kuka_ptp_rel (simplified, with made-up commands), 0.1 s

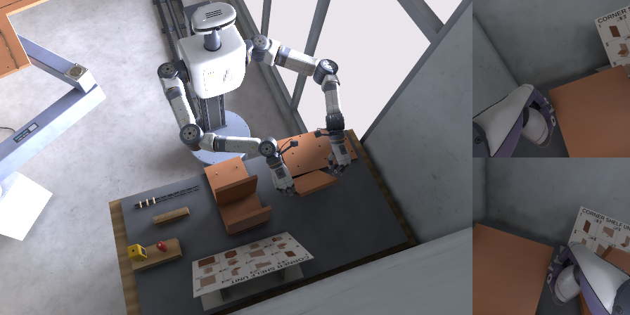R joints 87 4 -79 64 35 -63 82, 757 84 132, 35 29 -89, 93 -17 31, 0, tips 21 44 80, 16 54 126, 6 44 75, -10 40 66, -23 38 59. L joints 83 49 -72 79 63 -46 45, 757 276 133, 33 -30 -89, -94 -12 -31, 0, tips 21 -44 80, 16 -55 126, 6 -44 74, -10 -40 66, -22 -39 60. Torso joints 593. Base. Camera 1088 -311 1412, -40 16 -90, 38 93 0

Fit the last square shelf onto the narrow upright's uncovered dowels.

R: PTP_REL {A1 -0.16, A2 1.14, A3 0.65, A4 3.20, A5 0.50, A6 -1.82, A7 0.73}
L: PTP_REL {A1 0.40, A2 1.12, A3 0.29, A4 2.27, A5 0.61, A6 -2.11, A7 0.50}
L: SET_index({index_x 0.0, index_y 1.0, index_z 0.0})
